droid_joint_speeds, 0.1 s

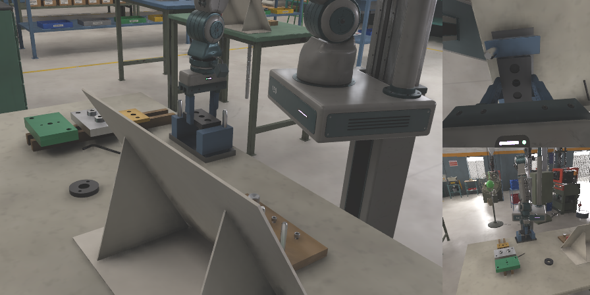R joints 1 29 8 137 -25 15 -80, 398 30 902, 2 -4 -100, 93 36 0, 56. Torso joints 590. Base. Camera 620 1087 1294, -23 -89 -40, -97 24 3

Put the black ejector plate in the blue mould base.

[-0.09, 0.08, -0.07, -0.02, -0.03, -0.07, 0.06, 0.60, 0.000, 0.000, 0.000, 0.00]
